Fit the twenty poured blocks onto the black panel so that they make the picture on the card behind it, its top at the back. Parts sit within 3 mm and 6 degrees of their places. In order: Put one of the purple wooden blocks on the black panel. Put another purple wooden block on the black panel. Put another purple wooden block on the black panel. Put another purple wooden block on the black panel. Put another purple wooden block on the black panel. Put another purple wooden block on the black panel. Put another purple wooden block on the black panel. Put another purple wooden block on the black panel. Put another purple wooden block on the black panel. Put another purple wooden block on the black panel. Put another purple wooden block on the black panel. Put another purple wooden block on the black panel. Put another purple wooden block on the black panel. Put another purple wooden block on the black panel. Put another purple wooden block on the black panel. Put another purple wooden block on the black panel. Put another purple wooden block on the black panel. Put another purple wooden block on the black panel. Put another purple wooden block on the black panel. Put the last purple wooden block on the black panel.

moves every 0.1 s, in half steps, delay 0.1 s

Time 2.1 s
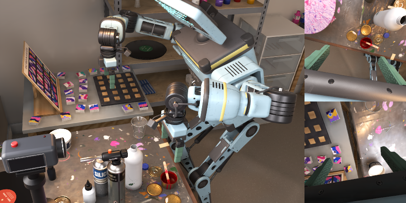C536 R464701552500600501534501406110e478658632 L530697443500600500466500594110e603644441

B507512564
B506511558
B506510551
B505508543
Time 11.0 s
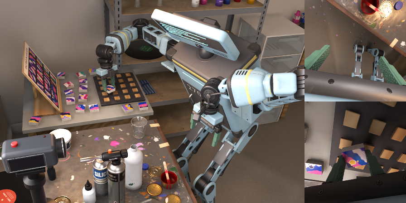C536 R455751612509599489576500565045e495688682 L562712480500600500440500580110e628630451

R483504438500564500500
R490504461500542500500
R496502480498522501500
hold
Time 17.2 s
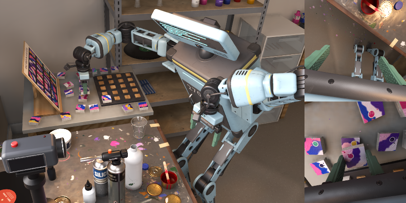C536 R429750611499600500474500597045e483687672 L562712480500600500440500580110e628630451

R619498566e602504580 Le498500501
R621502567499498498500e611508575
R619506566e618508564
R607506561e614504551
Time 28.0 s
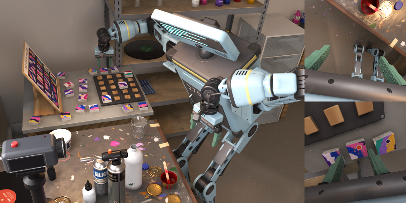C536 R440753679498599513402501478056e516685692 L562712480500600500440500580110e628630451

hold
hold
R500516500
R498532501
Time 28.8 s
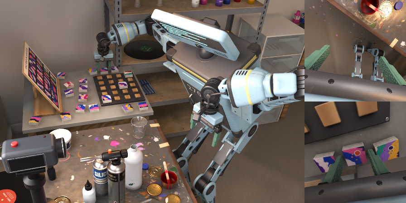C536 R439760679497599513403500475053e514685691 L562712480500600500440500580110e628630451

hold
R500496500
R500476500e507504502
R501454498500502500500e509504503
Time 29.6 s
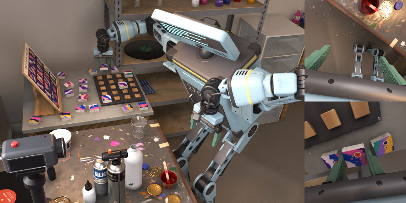C536 R439752675499599514400500493045e512685690 L562712480500600500440500580110e628630451

R501494422500590500500e459506483
R502494418500594500500e457508482
R502498418500596500500
R500500418498594501500
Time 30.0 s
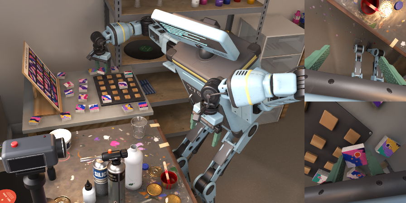C536 R440750658508599512417500556045e503686686 L562712480500600500440500580110e628629451

R500504427500586500500
R500504437500574500500
R501504456500552500500
R501504475498530501500
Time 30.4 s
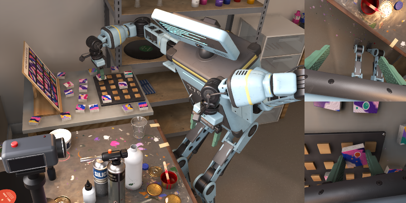C536 R440751643513599505462500593045e497686683 L562712480500600500440500580110e627629451

R499502490499514502500
hold
R501500502500502500500
hold
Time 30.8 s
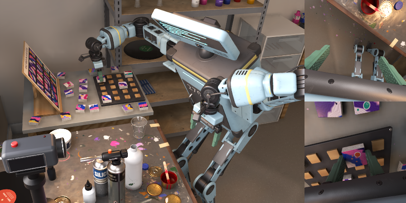C536 R440751641513599504471500596045e496686683 L562712480500600500440500580110e627629451

R500502500
R502510501
R502518501
R501520502
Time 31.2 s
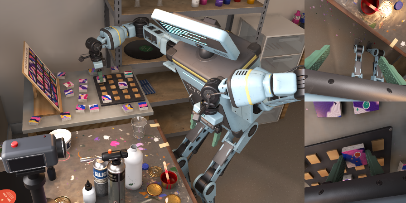C536 R440753641513599504472500596045e496686683 L562712480500600500440500580110e628629451

R500518500
R500518500
R500516500
R500510500
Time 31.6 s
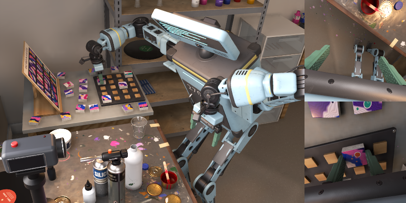C536 R440757641513599504472500596045e496686682 L562712480500600500440500580110e628629451

R500504500
hold
hold
R500502500501500502511
hold
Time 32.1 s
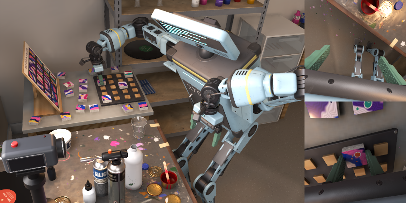C536 R440758642513599503472500596045e496686682 L562712480500600500440500580110e628629451

hold
hold
R500492500
R500476500
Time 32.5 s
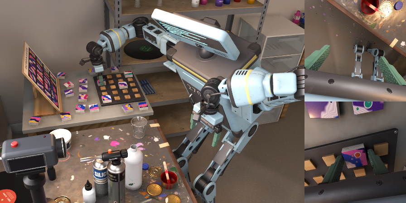C536 R440758642513599504472500596056e496686682 L562712480500600500440500580110e628629451

R492470500e498504501
R476476503499502502500e490506495
R449486505498504507500e479504487
R419492508497504511500
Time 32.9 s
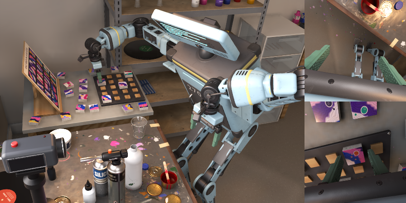C536 R437752642511599503473500596056e496687682 L562712480500600500440500580110e628630451

R405496510498504513500
R411502511498504513500
R431506509499504511500
R456508505498502507500
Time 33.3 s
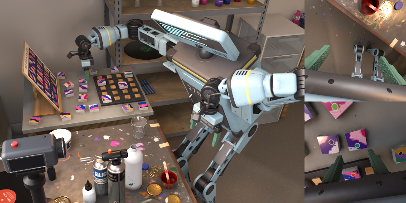C536 R418752644503600501476500597056e488687676 L562712480500600500440500580110e628630451

R476506503499502504500
R490502503
hold
hold
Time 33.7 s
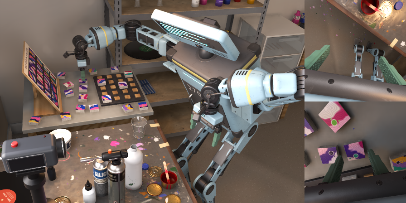C536 R413753644500600500477500597056e485687673 L562712480500600500440500580110e628630451

hold
R499516498
R499530496
R499536498
R500532500500498500477
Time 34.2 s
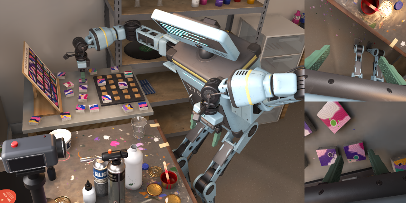C536 R413756644500600500477500597056e484688673 L562712480500600500440500580110e628630451

R500520500
hold
hold
R500500500
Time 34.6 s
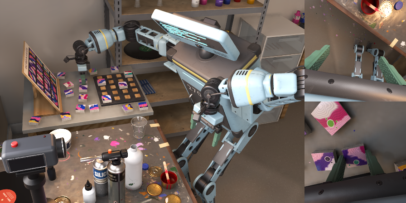C536 R413760644500600500477500597045e484688672 L562712480500600500440500580110e628630451

R500478500
R503456497500504500500
R513456488500516500500
R526470477500532500500
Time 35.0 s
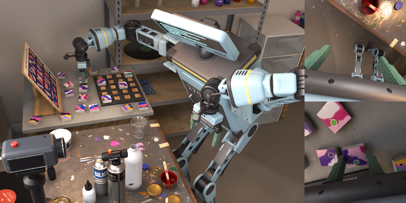C536 R414754643500600500479500598045e484688673 L562712480500600500440500580110e628630451

R543482462500554500500
R557486449498572501500
R564490443498582501500
R567494440499584498500
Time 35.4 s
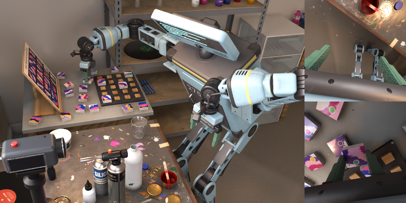C536 R424750635499600500522500598045e488687677 L562712480500600500440500580110e628630451

R567498438499584498500
R565502440500584500500
R562504443498582501500
R559506446498576499500e500508500 Le498500501
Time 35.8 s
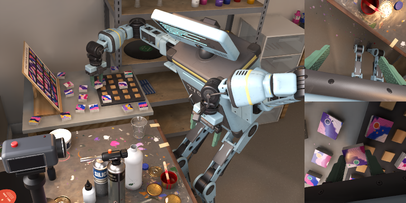C536 R439750622500600500575500566045e491686679 L562712480500600500440500580110e628630451

R551506455498566499500
R532504469500544500500
R520506483499524498500
R508502491500512500500
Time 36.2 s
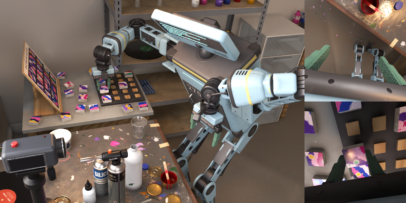C536 R448751614500600500595500531045e490687678 L562712480500600500440500580110e628630451

R502500499500504500500
hold
hold
R501502502
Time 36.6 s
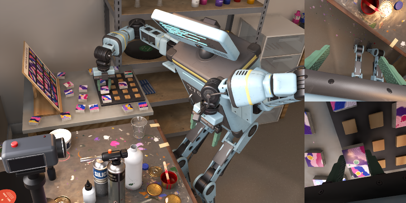C536 R449751613500600500596500528045e490687678 L562712480500600500440500580110e628630451

R502506506
R503510503
R502514501
R500516500
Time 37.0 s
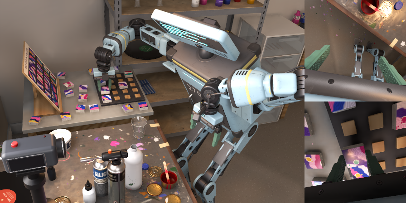C536 R449753614500600500596500528045e491687679 L562712480500600500440500580110e628630451

R498516501
R498516501
R500516500
R502510499
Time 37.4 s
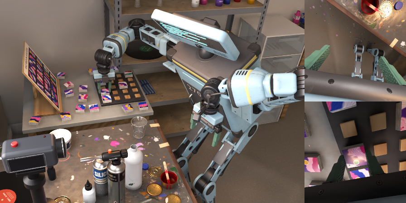C536 R449756614500600500596500528045e490687678 L562712480500600500440500580110e628630451

hold
R500500500
hold
R500500500500500500515
hold
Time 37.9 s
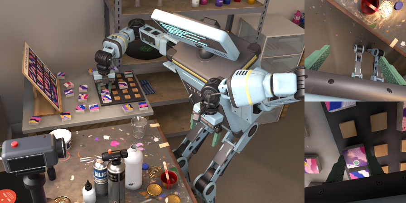C536 R449757614500600500596500528045e490687678 L562712480500600500440500580110e628630451

hold
hold
R500498500
R500484500
R496470501
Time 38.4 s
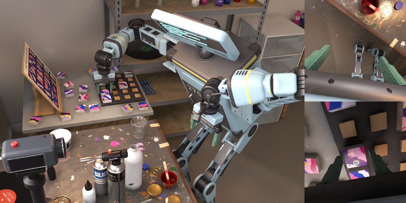C536 R449757614500600500596500528060e490687678 L562712480500600500440500580110e628630451

R485472507500502500500
R469482514500506500500
R443488526500512500500
R421490535500516500500
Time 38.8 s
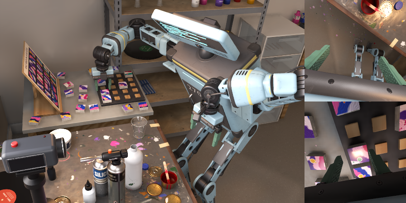C536 R444752616500600500597500525060e490687678 L562712480500600500440500580110e628630451

R411498538500516500500
R413504537500516500500
R420508533500514500500
R434510529501512502500
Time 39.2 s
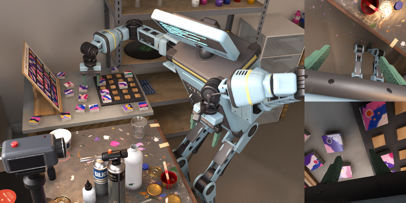C536 R425751624501600499599499513060e484687673 L562712480500600500440500580110e628630451

R454508520501508502500
R474506512501506502500
R489502504
hold
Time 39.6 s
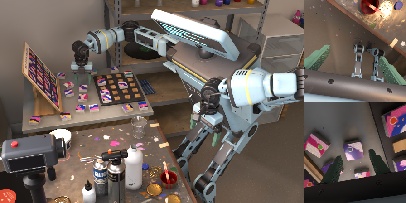C536 R417753627500600499600500508060e481688670 L562712480500600500440500580110e628630451

R500500500
hold
R500504500
R500516500
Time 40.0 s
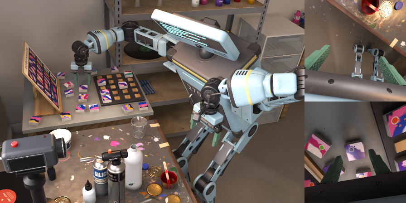C536 R416753627500600500600500508060e481688670 L562712480500600500440500580110e628630451

R499530498
R499536498
R500534500500500500473
R500520500
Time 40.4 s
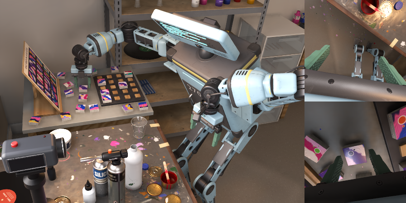C536 R416759627500600500600500507058e480689669 L562712480500600500440500580110e628630451

hold
hold
R500498500
R500476500
R502454499500498500500
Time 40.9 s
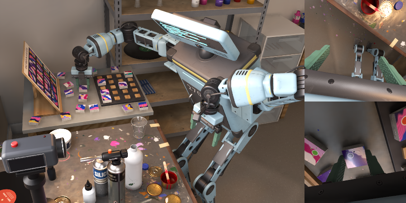C536 R416761627500600500600500508045e480689669 L562712480500600500440500580110e628630451

R510454499500482500500
R521470500502460499500
R538486501501430498500
R552494501499404498500
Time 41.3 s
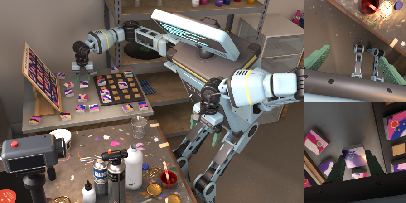C536 R419752627500600500598500522045e482688671 L562712480500600500440500580110e628630451

R559496501500392500500
R561496500500390500500
R560498498500390500500e535502527 Le500500500
R558498499499392498500e535506525
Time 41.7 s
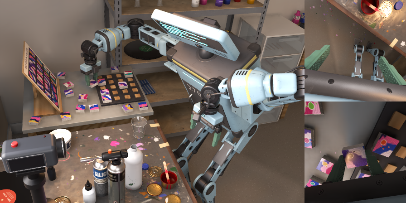C536 R432751627500600500547500588045e491687679 L562712480500600500440500580110e628630451

R552500499499402498500
R544504501502418499500
R529502499502444499500
R516502499500468500500
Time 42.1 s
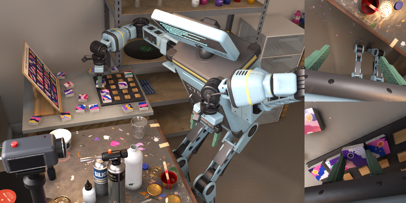C536 R443751627500600500481500598045e497687683 L562712480500600500440500580110e628630451

R506502500499486498500
hold
R500500500500500500500
hold
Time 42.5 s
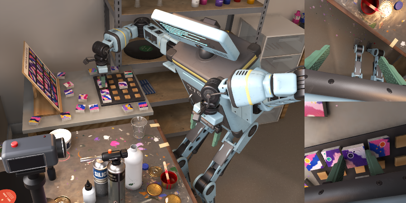C536 R444752627501600500472500596045e497686683 L562712480500600500440500580110e628630451

hold
R501510502
R501520502
R501522502
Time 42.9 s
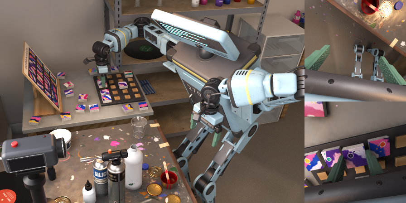C536 R444752627500600500472500596045e497686683 L562712480500600500440500580110e628630451

R500518500
R500518500
R500516500
R500510500
